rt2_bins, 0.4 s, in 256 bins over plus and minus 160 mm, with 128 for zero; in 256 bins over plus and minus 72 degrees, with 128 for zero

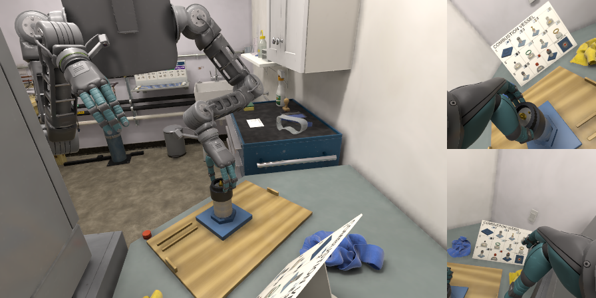R 466 -90 433, 12 31 -94, 99 3 14, 96, tips 15 -12 123, 21 106 124, 4 106 125, -13 107 122. L 424 146 162, 0 0 -100, -96 -27 0, 55, tips 15 -8 124, 24 -77 125, 6 -80 125, -10 -40 61. Base. Camera 1035 -87 589, -84 34 -43, 41 91 -7

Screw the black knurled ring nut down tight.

0 128 128 128 128 128 128 0 128 128 128 128 128 128 128 128 128 128 128 128 126 126 128 128 128 48 149 128 128 128 128 128 128 128 128 128 128 127 126 128 128 128
